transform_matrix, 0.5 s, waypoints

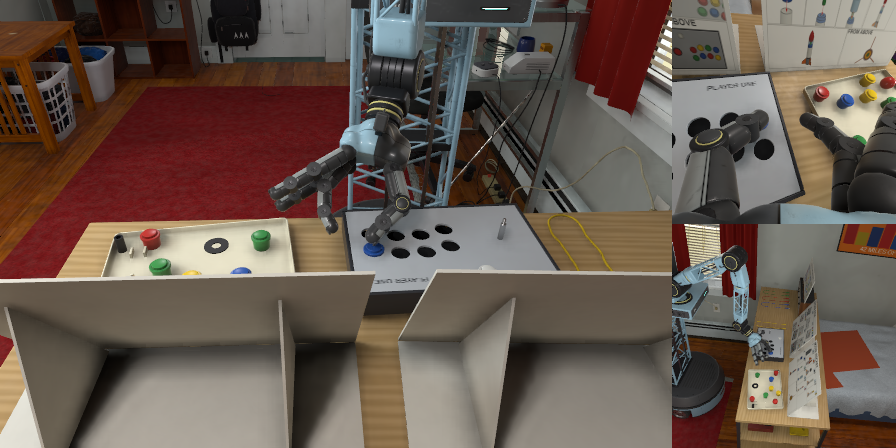R 701 -148 84, 76 -24 -61, -20 -97 14, 42, tips 0 -33 175, 30 125 157, 0 32 178, -30 125 157. Camera 1319 -153 537, -81 -3 -59, -4 100 0
matrix: 0.625 -0.197 0.756 0.701 -0.016 -0.971 -0.240 -0.148 0.781 0.137 -0.609 0.084; gripper: 0.042; thumb: 0.000 -0.033 0.175; index: 0.030 0.125 0.157; middle: 0.000 0.032 0.178; ring: -0.030 0.125 0.157

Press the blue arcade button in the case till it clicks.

matrix: 0.631 -0.195 0.751 0.700 -0.024 -0.972 -0.232 -0.151 0.776 0.128 -0.618 0.089; gripper: 0.043; thumb: 0.000 -0.035 0.176; index: 0.030 0.123 0.158; ring: -0.030 0.123 0.158
